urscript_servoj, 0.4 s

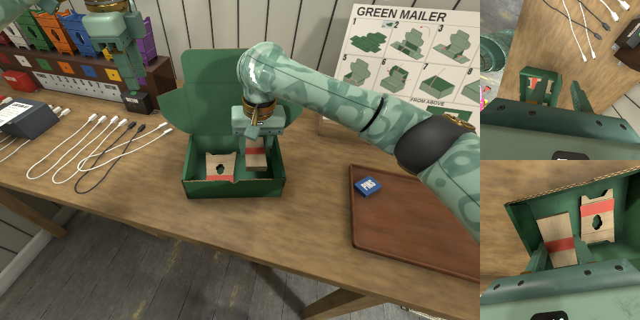R joints 85 13 -73 82 119 -126 108, 525 -38 86, 0 0 -100, -3 100 0, 49. L joints 107 30 -76 69 146 -141 7, 582 217 251, 0 -1 -100, 100 3 0, 44. Torso joints 295. Base. Head 0 49. Camera 162 0 467, 66 0 -75, 0 -100 0
servoj([1.4879, 0.2279, -1.2805, 1.4243, 2.0755, -2.1947, 1.8804]) # right
rq_move(141) # right
servoj([1.8759, 0.5198, -1.3239, 1.2118, 2.5440, -2.4654, 0.1263]) # left
rq_move(154) # left
set_torso([0.295])
set_base([0.000, 0.000, 0.0000])
set_head([-0.0018, 0.8512])

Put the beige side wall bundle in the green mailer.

servoj([1.3399, 0.2097, -1.2558, 1.3846, 1.8754, -2.1105, 1.7776]) # right
rq_move(159) # right
servoj([1.8729, 0.5196, -1.3227, 1.2112, 2.5409, -2.4641, 0.1246]) # left
set_base([0.000, 0.000, -0.0004])
